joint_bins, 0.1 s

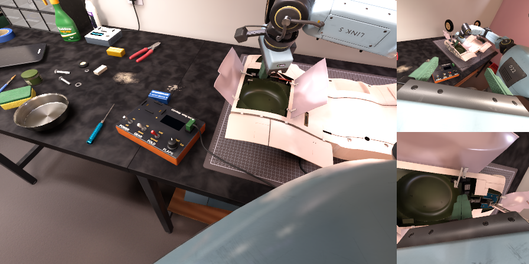R joints 46 81 -43 118 -113 89 -30, 402 -460 992, 26 -22 -94, 84 -42 34, 0. L joints 78 45 -45 90 -42 79 -43, 440 130 1273, -15 -94 -30, -99 14 6, 110. Torso joints 296. Camera 86 -41 1323, 54 -34 -77, -53 -85 0

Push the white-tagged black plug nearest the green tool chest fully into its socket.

126 133 128 130 131 120 115 3 128 128 128 128 128 128 128 255 128
